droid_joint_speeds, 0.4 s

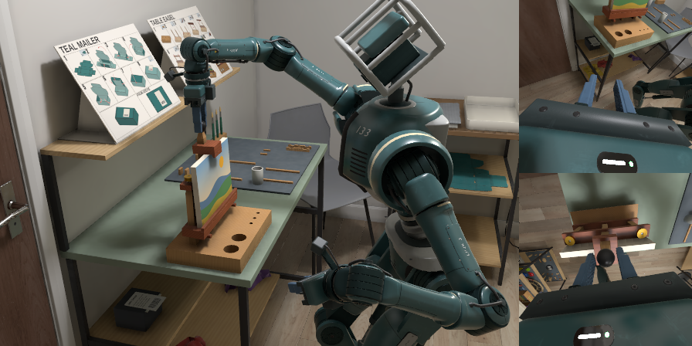R joints 126 21 -111 65 -57 99 55, 527 -141 363, 0 -1 -100, -24 -97 1, 38. L joints -26 40 50 120 -70 90 122, 312 357 167, 44 -76 -48, -87 -50 -1, 32. Torso joints 372. Base. Camera 441 1317 835, -5 -92 -39, -100 6 -3

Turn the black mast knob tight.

[-0.12, 0.05, 0.23, 0.02, -0.17, 0.08, -1.90, 0.65, 0.00, 0.00, 0.00, 0.00, 0.00, 0.00, 0.00, 0.71, -0.001, 0.000, 0.000, 0.000]
